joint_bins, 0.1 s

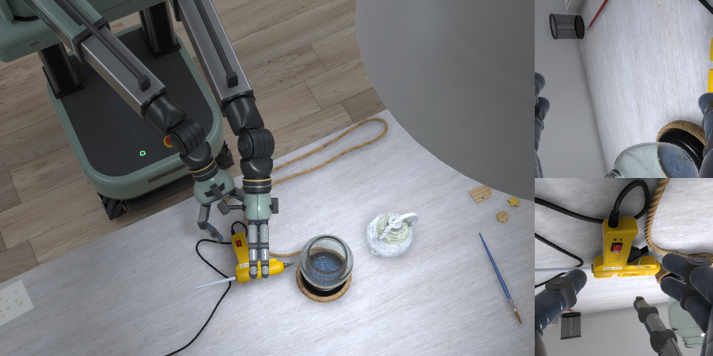R joints -17 86 184 -7 -46 -70, 784 26 72, 64 10 -76, -3 99 11, 64, tips 0 -41 145, 12 40 146, -12 40 146. L joints -5 88 254 27 -39 -34, 903 30 145, 74 -35 -57, -52 24 -82, 126, tips 0 75 145, 12 -74 147, -12 -74 147. Torso joints 543. Camera 1397 -183 1647, -39 19 -90, 45 89 -1

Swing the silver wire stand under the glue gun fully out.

128 127 129 128 129 128 123 128 131 128 128 125 128 128 125 128 128 128 129 127 127 129 255 128 128 128 128 128 128 128 128 128 128
